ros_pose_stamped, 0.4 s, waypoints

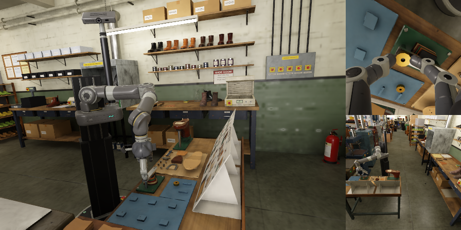R 624 133 892, 0 0 -100, -92 39 0, 24, tips 0 -26 176, 30 125 157, 0 22 178, -30 125 157. Base. Camera 1471 -145 1367, -86 46 -21, 49 87 -7
pose: {position: {x: 0.6239, y: 0.1334, z: 0.8916}, orientation: {x: 0.552, y: -0.834, z: 0.001, w: 0.002}}
gripper: {position: 0.0241}
thumb: {thumb_x: 0.0000, thumb_y: -0.0255, thumb_z: 0.1755}
index: {index_x: 0.0303, index_y: 0.1246, index_z: 0.1570}
middle: {middle_x: 0.0000, middle_y: 0.0218, middle_z: 0.1785}
ring: {ring_x: -0.0303, ring_y: 0.1248, ring_z: 0.1567}
base: {forward: 0.0000, left: 0.0000, turn_left: 0.000}

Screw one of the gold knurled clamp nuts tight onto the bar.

pose: {position: {x: 0.6247, y: 0.1332, z: 0.8918}, orientation: {x: 0.355, y: -0.935, z: 0.001, w: 0.002}}
gripper: {position: 0.0092}
thumb: {thumb_x: 0.0000, thumb_y: -0.0210, thumb_z: 0.1767}
index: {index_x: 0.0303, index_y: 0.1249, index_z: 0.1574}
middle: {middle_x: 0.0000, middle_y: 0.0084, middle_z: 0.1738}
ring: {ring_x: -0.0303, ring_y: 0.1245, ring_z: 0.1569}
base: {forward: 0.0003, left: 0.0000, turn_left: 0.000}
